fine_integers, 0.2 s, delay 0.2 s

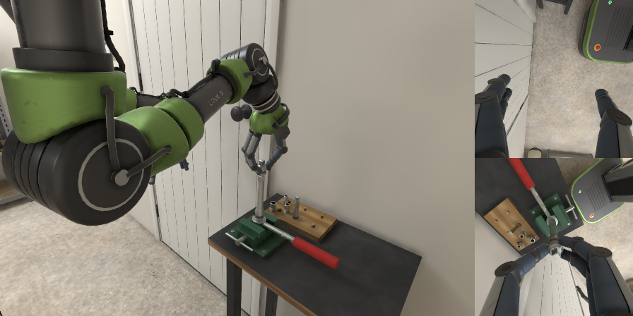R 434 -198 215, 1 9 -100, -86 51 4, 13, tips 0 -15 145, 12 16 146, -12 14 147. L 477 221 44, 0 0 -100, -100 0 0, 126, tips 0 75 145, 12 -74 147, -12 -74 147. Base. Camera -61 -494 485, 73 55 -40, 61 -80 1
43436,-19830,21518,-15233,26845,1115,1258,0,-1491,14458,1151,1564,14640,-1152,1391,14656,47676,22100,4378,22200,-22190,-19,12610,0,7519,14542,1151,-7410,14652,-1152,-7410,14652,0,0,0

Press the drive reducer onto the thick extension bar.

43437,-19860,20267,-15183,26879,1057,0,0,-31,13800,1152,314,14148,-1151,85,14159,47711,22100,4364,22208,-22198,-28,12610,0,7519,14542,1152,-7410,14652,-1152,-7410,14652,1,-1,2
